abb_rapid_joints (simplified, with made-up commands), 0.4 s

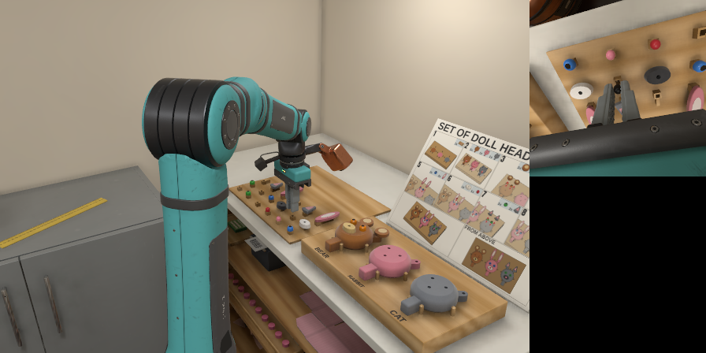R joints -53 2 112 0 67 43, 412 468 51, 0 0 -100, -17 99 0, 11. Base. Camera -10 -617 666, 28 87 -41, 95 -32 -3
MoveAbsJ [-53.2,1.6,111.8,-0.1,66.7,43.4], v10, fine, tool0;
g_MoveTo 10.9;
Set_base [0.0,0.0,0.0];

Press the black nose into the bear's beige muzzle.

MoveAbsJ [-48.1,-2.7,112.4,-0.1,70.4,38.3], v200, fine, tool0;
g_MoveTo 7.5;
Set_base [0.2,0.3,0.0];
